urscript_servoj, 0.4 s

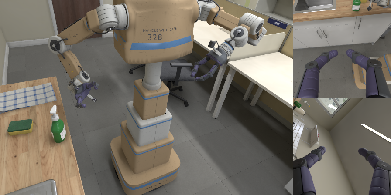R joints -47 48 -19 104 70 41 9, 272 -443 232, 91 10 40, -35 71 61, 71, tips 0 -44 146, 0 44 147. L joints 78 24 -57 101 -72 8 163, 388 -8 310, 0 -75 -66, -100 3 -4, 18, tips 0 17 147, 0 -17 147. Torso joints 656. Camera 961 -550 776, -69 37 -62, 43 90 7
servoj([-0.8163, 0.8437, -0.3403, 1.8078, 1.2212, 0.7197, 0.1515]) # right
rq_move(110) # right
set_thumb([0.000, -0.044, 0.146]) # right
set_index([0.000, 0.044, 0.147]) # right
servoj([1.3688, 0.4264, -0.9952, 1.7567, -1.2583, 0.1341, 2.8405]) # left
rq_move(219) # left
set_thumb([0.000, 0.017, 0.147]) # left
set_index([0.000, -0.017, 0.147]) # left
set_torso([0.656])

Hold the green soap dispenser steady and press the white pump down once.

servoj([-0.8865, 0.7057, -0.3877, 2.0006, 1.2411, 0.3569, -0.3304]) # right
rq_move(111) # right
servoj([1.4823, 0.3124, -1.1378, 1.5814, -1.2552, 0.1462, 2.8236]) # left
set_thumb([0.000, 0.018, 0.146]) # left
